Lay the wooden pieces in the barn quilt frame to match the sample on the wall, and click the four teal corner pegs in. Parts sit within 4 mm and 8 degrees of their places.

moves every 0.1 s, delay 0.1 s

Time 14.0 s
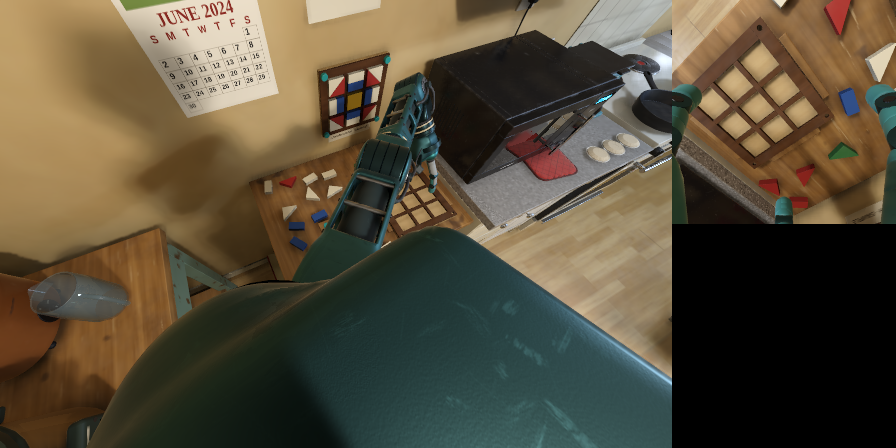C563 R558646361500600500428500569148t500416653i573542653m427542653e522584312 E454562

hold
R498501499500498500500
R495503495501494499500
R492506491502489498500
R490508487503485497500
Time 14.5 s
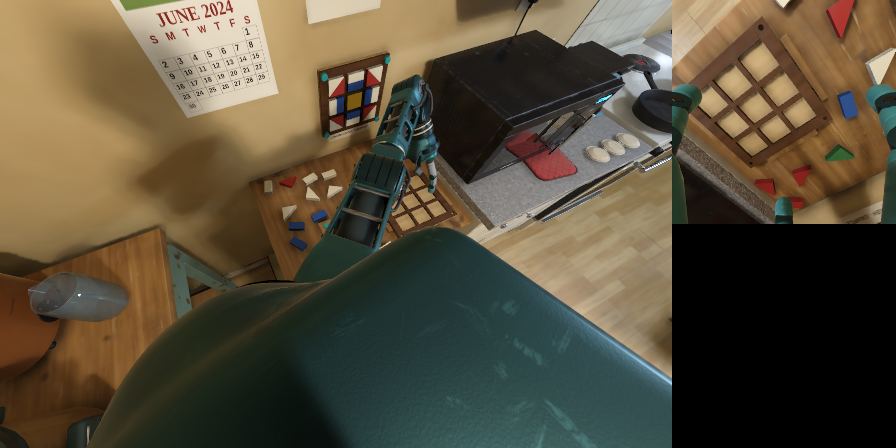C563 R557647360501600502423500563148t500416653i573542653m427542653e519597308 E454562

R487509483503481497500
R480511474502479497500
R474512466500477497500
R469514459498476498500
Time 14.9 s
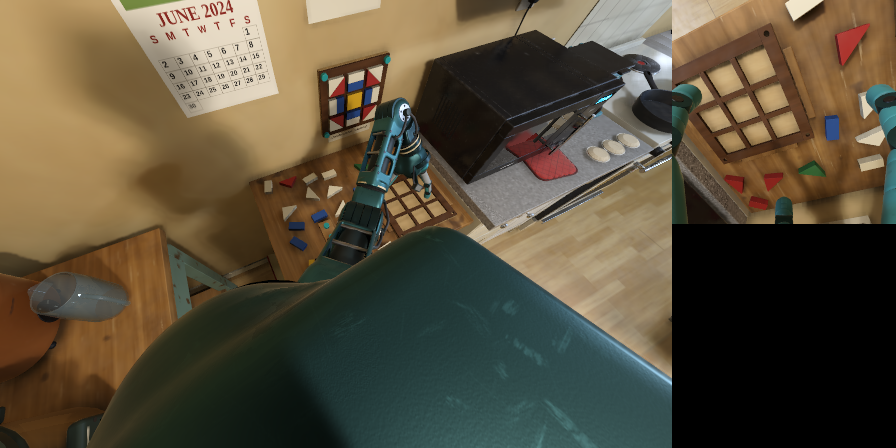C563 R548652348505600506406503534148t500416653i573542653m427542653e512620295 E454562

R466516455497476499500
R463517454497477501500
R463517454497478502500
R464517454496478503500
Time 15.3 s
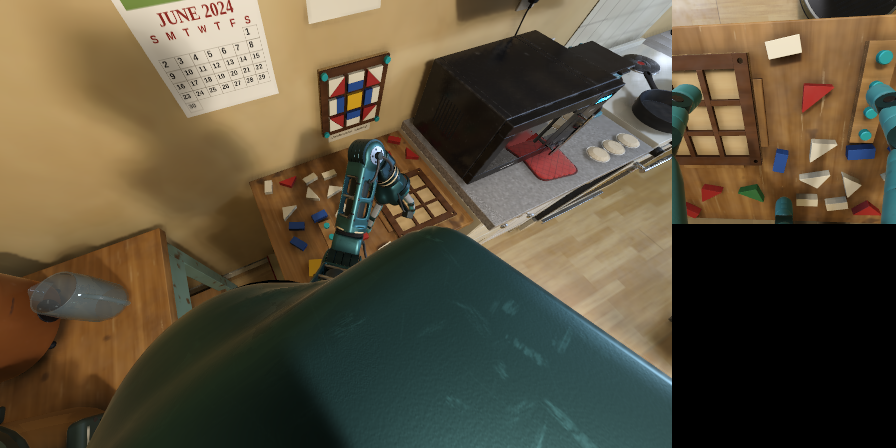C563 R534658331503600503400503505148t500416653i573542653m427542653e502637276 E454562

R464517455496478503500
R467516458497477502500
R470514463499476501500
R477511471499480501500
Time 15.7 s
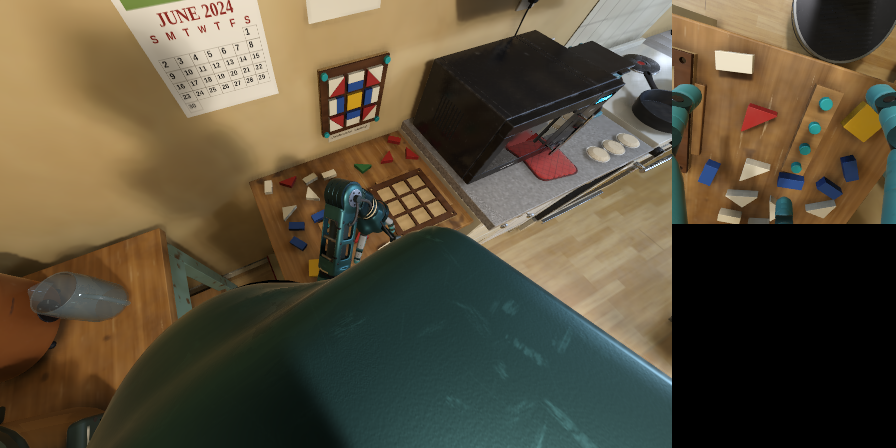C563 R520665313501600500404501472148t500416653i573542653m427542653e495646255 E454562

R483508479499485501500
R491505489500492500500
hold
hold
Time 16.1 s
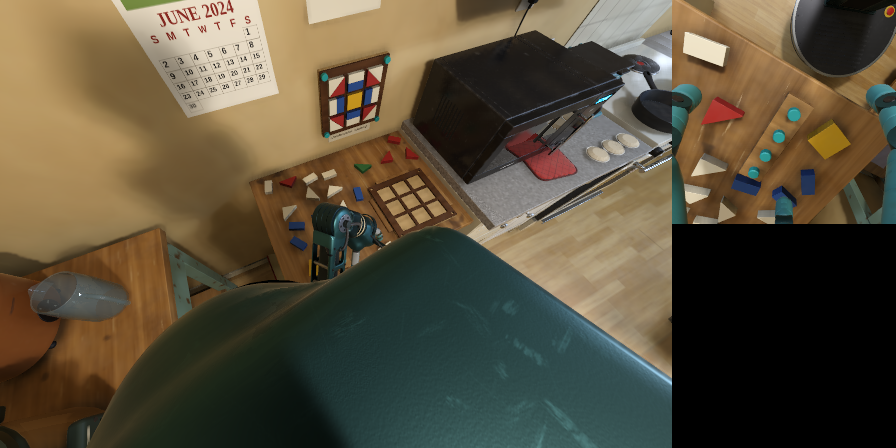C563 R516667308501600500409501459148t500416653i573542653m427542653e494647246 E454562

hold
hold
hold
hold
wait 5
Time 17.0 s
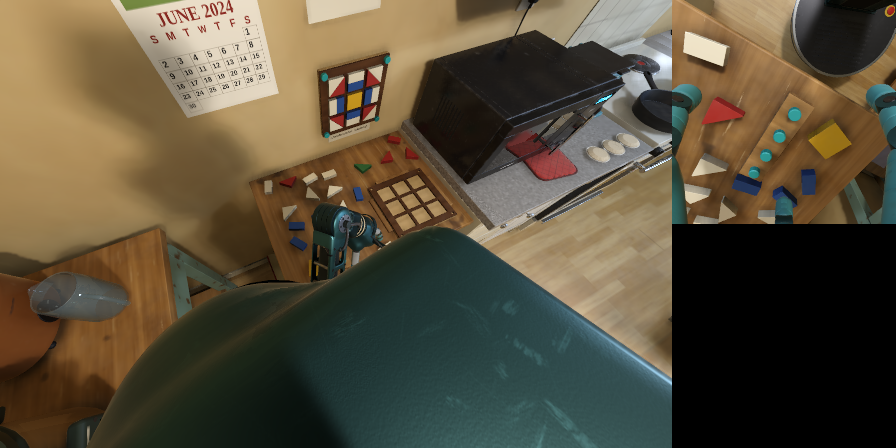C563 R516667308500600500409500459148t500416653i573542653m427542653e494647247 E454562

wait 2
B499500495
B498500487
B496500476
B494500466
R502500499 B492500457
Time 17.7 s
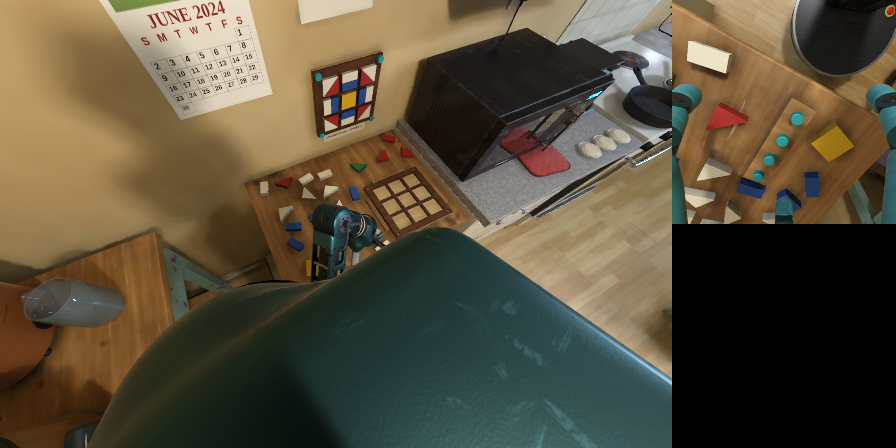C563 R516667308501600500409501459148t500416653i573542653m427542653e495647246 E454562

B490500449
B488501441
B487501434
B487501428
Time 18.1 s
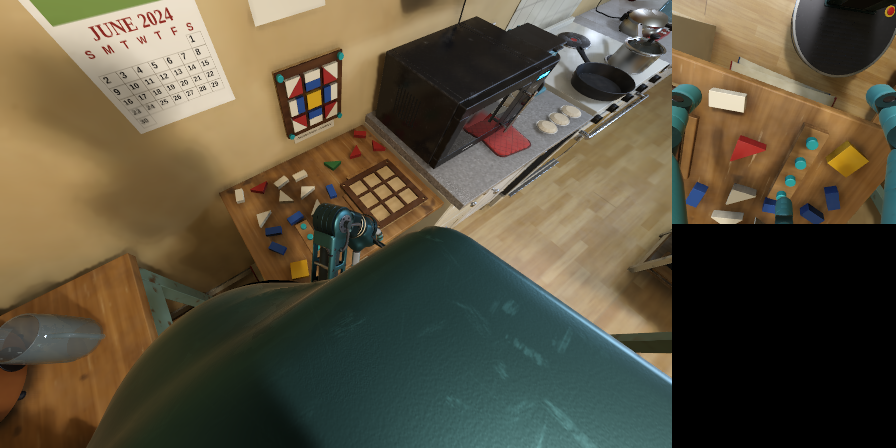C563 R516667308500600500409500459148t500416653i573542653m427542653e495647246 E454562

B486501424
R500500500 B485501420
B484501418
B484501415
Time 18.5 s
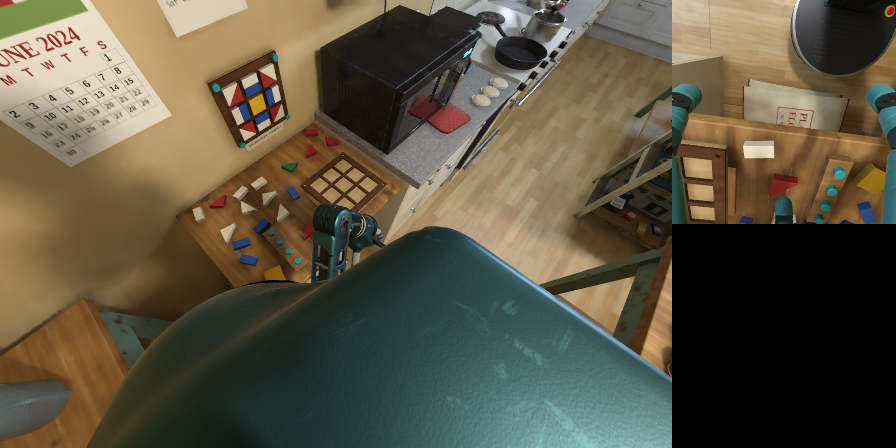C563 R516667308500600500409500459148t500416653i573542653m427542653e495647246 E454562

B484501415
B485501416
B485501419
B485501421
